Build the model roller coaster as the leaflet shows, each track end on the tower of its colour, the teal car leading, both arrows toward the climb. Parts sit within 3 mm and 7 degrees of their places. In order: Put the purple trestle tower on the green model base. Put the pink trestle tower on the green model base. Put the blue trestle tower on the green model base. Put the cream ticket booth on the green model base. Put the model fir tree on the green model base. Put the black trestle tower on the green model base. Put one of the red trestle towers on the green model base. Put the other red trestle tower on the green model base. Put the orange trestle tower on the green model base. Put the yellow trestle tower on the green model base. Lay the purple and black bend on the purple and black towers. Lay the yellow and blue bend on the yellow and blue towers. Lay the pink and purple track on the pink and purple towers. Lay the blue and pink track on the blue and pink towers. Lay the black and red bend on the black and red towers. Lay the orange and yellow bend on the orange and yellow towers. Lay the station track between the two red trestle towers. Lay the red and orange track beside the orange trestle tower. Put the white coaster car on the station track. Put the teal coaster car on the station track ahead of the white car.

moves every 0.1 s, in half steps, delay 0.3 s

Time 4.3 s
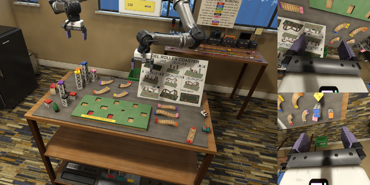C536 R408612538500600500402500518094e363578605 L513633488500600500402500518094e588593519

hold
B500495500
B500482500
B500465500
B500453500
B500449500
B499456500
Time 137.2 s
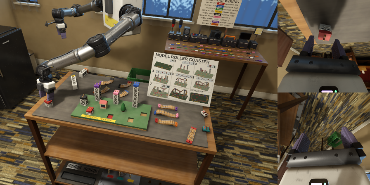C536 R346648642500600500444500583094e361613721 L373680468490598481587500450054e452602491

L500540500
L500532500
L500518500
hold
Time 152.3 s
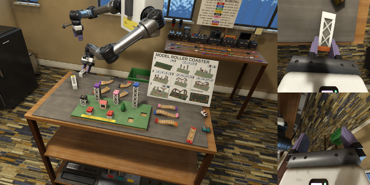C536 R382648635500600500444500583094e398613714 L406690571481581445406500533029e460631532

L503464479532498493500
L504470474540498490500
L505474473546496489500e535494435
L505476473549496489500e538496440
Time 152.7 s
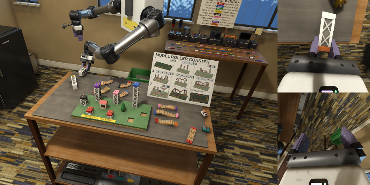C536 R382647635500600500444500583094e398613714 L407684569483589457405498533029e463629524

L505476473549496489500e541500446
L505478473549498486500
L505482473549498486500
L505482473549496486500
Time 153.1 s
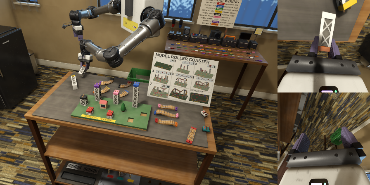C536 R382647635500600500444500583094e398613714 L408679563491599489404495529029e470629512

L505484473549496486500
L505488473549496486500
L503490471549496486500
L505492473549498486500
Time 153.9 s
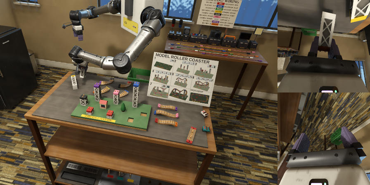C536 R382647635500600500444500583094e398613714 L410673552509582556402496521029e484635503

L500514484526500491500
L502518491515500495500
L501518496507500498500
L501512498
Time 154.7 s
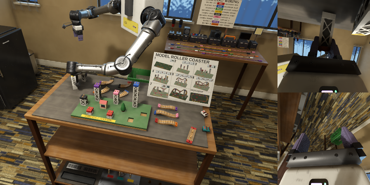C536 R382647635500600500444500583094e397613714 L411677546515561578402499520029e485639507

hold
L500500500500500500500
hold
hold
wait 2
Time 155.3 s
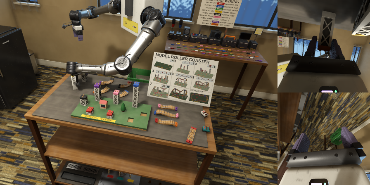C536 R382648635500600500444500583094e397613714 L411677546515560578402500520040e485639507

hold
L496490486
L494476474497500500508
L493456471490500502500
L496444480480500504500
L500450494469500505500e503464466
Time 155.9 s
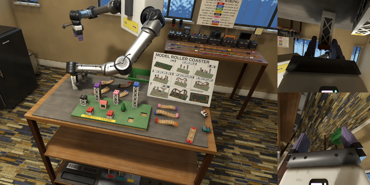C536 R382648635500600500444500583094e398613714 L410675544515561578402500519040e484637506

L502462507459500507500e500462469
L502482513452500509500
L503498515448500511500
L501508514448500511500
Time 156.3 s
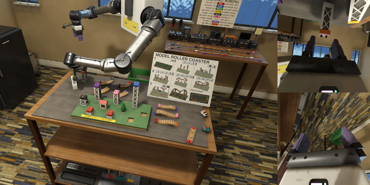C536 R382648635500600500444500583094e397614714 L410665542513576564402500519048e485631499

L502508513452500509500
L501508508462500507500
L502510504475500505500
L502510501487500502500
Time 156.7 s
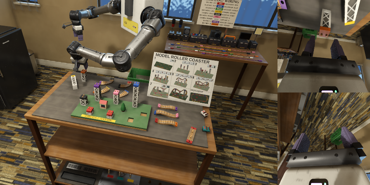C536 R382648635500600500444500583094e397613714 L410666545506594533402500519048e482626498

L502508501494500500500
hold
L499502502
hold
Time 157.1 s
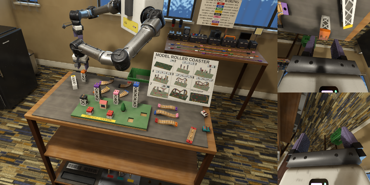C536 R382648635500600500444500583094e397613714 L411668545504598521402500519048e481625498

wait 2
L500508500
L500516500
L500530500
L500542500502502501489
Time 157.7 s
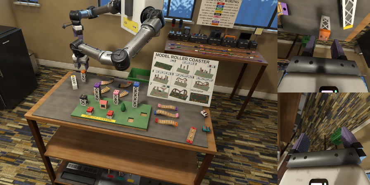C536 R382647635500600500444500583094e397613714 L410668546504598520402500519048e481625499

L500542500
L500534500500500500500
L500518500
L500508500
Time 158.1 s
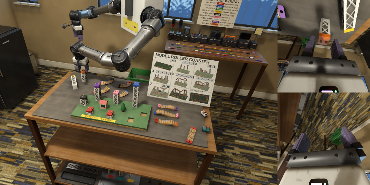C536 R382647635500600500444500583094e397613714 L410675546504598521402500520048e482629500

hold
L500500500500500500463
hold
hold
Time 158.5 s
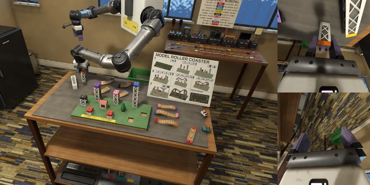C536 R382647635500600500444500583094e397613714 L410678546504598521402500520037e482630501

hold
hold
hold
L503490497499502502500
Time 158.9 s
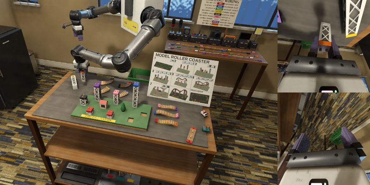C536 R382647635500600500444500583094e397613714 L410678546504598521402500520029e482630501

L508480491500508503500
L521464473499522504500
L536454455496536507500
L553446435494552510500e551454438
L565442421494564513500
L573440412492572512500
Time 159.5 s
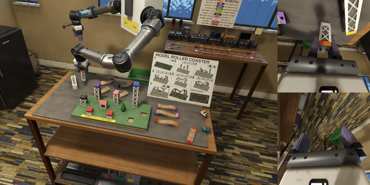C536 R382647635500600500444500583094e397613714 L413673542504598520405498530029e486626495

L574440411494574510500
L574440411492574509500
L573440412492574509500
L574440411491576508500
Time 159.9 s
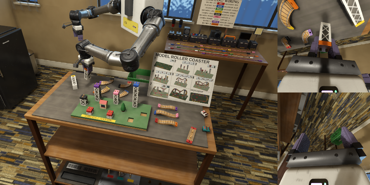C536 R382648635500600500444500583094e398613714 L427661526502599513429492570029e501615482

L574442411490576505500
L572444409490576505500
L574452408489576504500e596446480
L577468408490578502500
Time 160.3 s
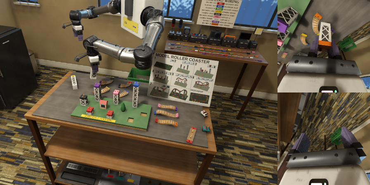C536 R382648635500600500444500583094e398613714 L442649508501600506475494597029e520604473

L578486406489580501500
L579506405487582500500
L579522405489582498500
L579532405488580495500
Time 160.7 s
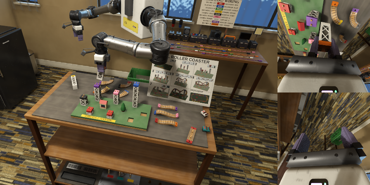C536 R382648635500600500444500583094e398613714 L460640487499600498536502593029e540595471

L578534403487582497500
L579538405487582494500
L578540406487580494500
L573550412487574491500
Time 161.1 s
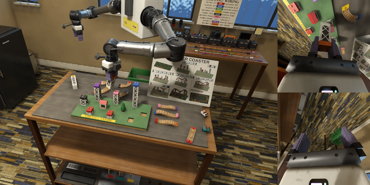C536 R382647635500600500444500583094e398613714 L474645469498600492577507564029e558592473

L567560418487570491500
L557570430489560491500
L545574444491548492500
L528566464494532495500
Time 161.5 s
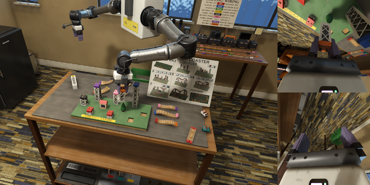C536 R382648635500600500444500583094e398613714 L490654450497599484599505514029e569589477

L517552480497518497500
L507532492498508499500
L501518498
hold
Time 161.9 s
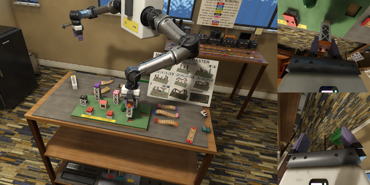C536 R382648635500600500444500583094e398613714 L498668440496598480599500483029e570591477

hold
hold
hold
hold
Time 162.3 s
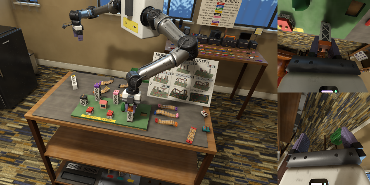C536 R382647635500600500444500583094e398613714 L499672439496598480598500481029e569592477

L500502497
hold
L500506497
L501510498
L501512498
L500512500
L500512500
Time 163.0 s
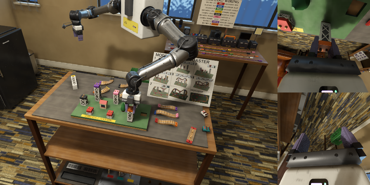C536 R382647635500600500444500583094e398613714 L499673439496598480598500481029e569593477

L500512500
hold
hold
hold
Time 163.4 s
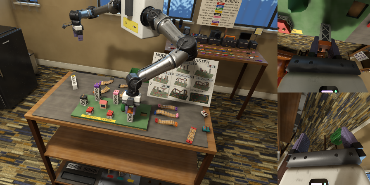C536 R382647635500600500444500583094e398613714 L499675439496598480598500481029e568594477

hold
hold
L499504502500500500511
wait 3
L500500500
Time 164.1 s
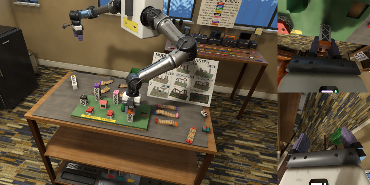C536 R382648635500600500444500583094e398613714 L499675439496598480598500481030e568594477

hold
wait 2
L500490500
L500474500500500500504
L497450500
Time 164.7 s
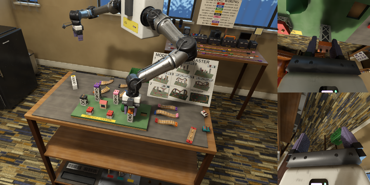C536 R382647635500600500444500583094e398613714 L499676439496598480598500481040e568594477

L493430505
L479424519498496499500
L462432536496494499500
L439452556494490498500e469500487
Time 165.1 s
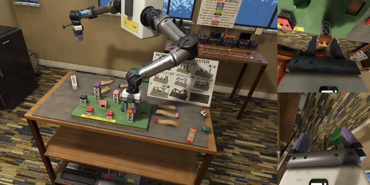C536 R382647635500600500444500583094e398613714 L499667439496598480598500481045e570591478

L422472570493488496500
L412482578491488498500
L411488582491486498500
L411488582491486498500
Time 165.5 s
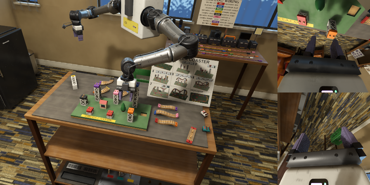C536 R382648635500600500444500583094e397614714 L487656450499597475599498487044e565590475

L410488581490486497500
L410488581490486497500
L411490582491486498500
L411500582490488499500e383526505
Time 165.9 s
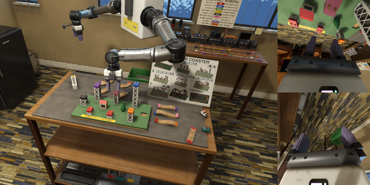C536 R382648635500600500444500583094e397613714 L469653466504595469600496498044e547597472

L411510579490488499500
L414522579490488499500
L415532577490488499500
L417540579490488499500e381528540
